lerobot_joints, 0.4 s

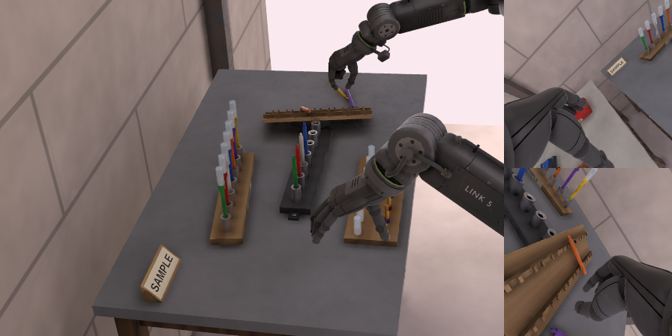R joints 17 77 -29 102 61 -44 8, 504 -427 889, 7 -14 -99, 97 25 4, 9, tips 13 24 104, 13 54 105, 5 37 62, -8 34 55, -18 33 50. L joints -66 73 94 125 88 -81 18, 363 437 1117, 0 0 -100, -100 0 0, 81, tips 13 10 103, 18 -89 104, 3 -90 105, -11 -90 102, -24 -88 86. Torso joints 725. Base. Camera 217 1435 1929, 23 -80 -56, -97 -22 -9
{"right_j1.pos": 17.1, "right_j2.pos": 76.6, "right_j3.pos": -29.2, "right_j4.pos": 102.4, "right_j5.pos": 60.7, "right_j6.pos": -43.6, "right_j7.pos": 8.2, "right_grip.pos": 11, "right_thumb_x.pos": 12.5, "right_thumb_y.pos": 24.3, "right_thumb_z.pos": 104.3, "right_index_x.pos": 13.0, "right_index_y.pos": 54.1, "right_index_z.pos": 105.4, "right_middle_x.pos": 5.2, "right_middle_y.pos": 36.9, "right_middle_z.pos": 62.2, "right_ring_x.pos": -8.2, "right_ring_y.pos": 33.5, "right_ring_z.pos": 55.5, "right_little_x.pos": -18.3, "right_little_y.pos": 32.7, "right_little_z.pos": 49.6, "left_j1.pos": -66.0, "left_j2.pos": 72.8, "left_j3.pos": 93.8, "left_j4.pos": 125.2, "left_j5.pos": 88.2, "left_j6.pos": -80.8, "left_j7.pos": 18.3, "left_grip.pos": 100, "left_thumb_x.pos": 12.6, "left_thumb_y.pos": 10.4, "left_thumb_z.pos": 103.3, "left_index_x.pos": 17.7, "left_index_y.pos": -89.1, "left_index_z.pos": 104.2, "left_middle_x.pos": 3.4, "left_middle_y.pos": -89.6, "left_middle_z.pos": 105.2, "left_ring_x.pos": -10.5, "left_ring_y.pos": -90.1, "left_ring_z.pos": 102.1, "left_little_x.pos": -23.6, "left_little_y.pos": -87.9, "left_little_z.pos": 85.7, "t1.pos": 725.4, "forward.pos": 0.0, "left.pos": 0.0, "turn_left.pos": 0.0}

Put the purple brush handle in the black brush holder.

{"right_j1.pos": 9.9, "right_j2.pos": 79.3, "right_j3.pos": -30.7, "right_j4.pos": 104.1, "right_j5.pos": 36.0, "right_j6.pos": -39.9, "right_j7.pos": 16.2, "right_grip.pos": 10, "right_thumb_x.pos": 12.3, "right_thumb_y.pos": 24.6, "right_thumb_z.pos": 104.4, "right_index_x.pos": 12.5, "right_index_y.pos": 53.6, "right_index_z.pos": 105.4, "right_middle_x.pos": 5.2, "right_middle_y.pos": 36.9, "right_middle_z.pos": 61.9, "right_ring_x.pos": -8.2, "right_ring_y.pos": 33.4, "right_ring_z.pos": 55.5, "right_little_x.pos": -18.1, "right_little_y.pos": 32.7, "right_little_z.pos": 49.6, "left_j1.pos": -66.0, "left_j2.pos": 72.9, "left_j3.pos": 93.8, "left_j4.pos": 125.2, "left_j5.pos": 88.2, "left_j6.pos": -80.8, "left_j7.pos": 18.3, "left_grip.pos": 100, "left_thumb_x.pos": 12.6, "left_thumb_y.pos": 10.4, "left_thumb_z.pos": 103.3, "left_index_x.pos": 17.7, "left_index_y.pos": -89.1, "left_index_z.pos": 104.2, "left_middle_x.pos": 3.4, "left_middle_y.pos": -89.6, "left_middle_z.pos": 105.2, "left_ring_x.pos": -10.5, "left_ring_y.pos": -90.1, "left_ring_z.pos": 102.1, "left_little_x.pos": -23.6, "left_little_y.pos": -87.9, "left_little_z.pos": 85.7, "t1.pos": 725.4, "forward.pos": 0.0, "left.pos": -0.1, "turn_left.pos": 0.0}
